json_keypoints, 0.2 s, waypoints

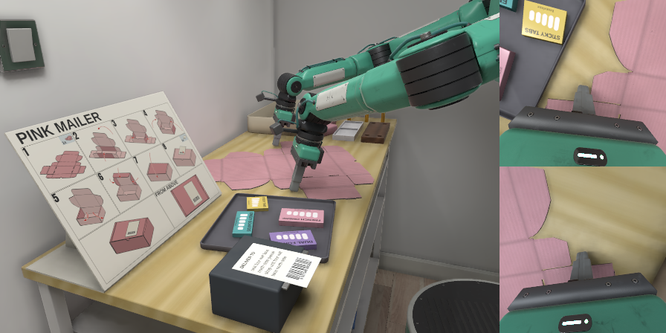R 757 -202 19, 24 7 -97, 28 -96 0, 0. L 648 182 15, 26 7 -96, 27 -96 1, 0. Base. Camera 545 1101 407, 22 -91 -34, -97 -22 -4
{"right": {"points": [728.8, -210.4, 135.4, 754.7, -192.1, 19.2, 760.3, -211.3, 19.1]}, "left": {"points": [616.8, 173.7, 130.7, 650.3, 171.9, 15.0, 644.8, 191.2, 14.9]}, "base": [0.0, 0.0, 0.000]}

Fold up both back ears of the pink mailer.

{"right": {"points": [727.9, -210.4, 129.3, 754.0, -192.2, 13.2, 759.6, -211.4, 13.1]}, "left": {"points": [616.2, 173.0, 124.2, 649.8, 171.1, 8.6, 644.4, 190.3, 8.4]}, "base": [0.0, 0.1, 0.000]}
